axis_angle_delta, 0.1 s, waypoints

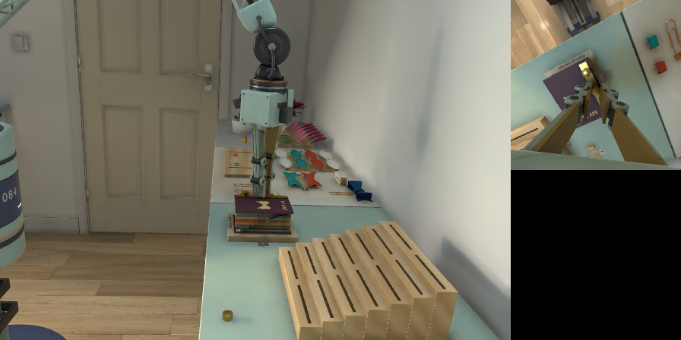R 775 -33 100, 0 0 -100, 53 85 0, 16. Base. Camera 701 -1068 466, 5 95 -30, 100 -3 6

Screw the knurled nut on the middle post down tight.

position: 0.0 -0.1 0.0; rotation: 0.00 0.00 -1.00 47.0; gripper: 0.0
base: 0.0 0.0 0.0
